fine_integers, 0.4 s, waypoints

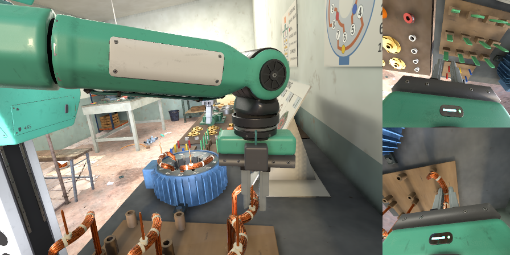R 753 -229 901, -6 0 -100, 100 -1 -6, 13. L 594 339 923, -14 -1 -99, -1 -100 1, 21. Base. Camera 749 -571 1122, -25 94 -23, 97 22 -13
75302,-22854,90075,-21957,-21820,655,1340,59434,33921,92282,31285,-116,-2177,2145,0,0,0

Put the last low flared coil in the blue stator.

75504,-22332,97113,-21106,-22695,603,39,59412,33915,92314,31288,-114,-2170,2145,-2,-3,-2
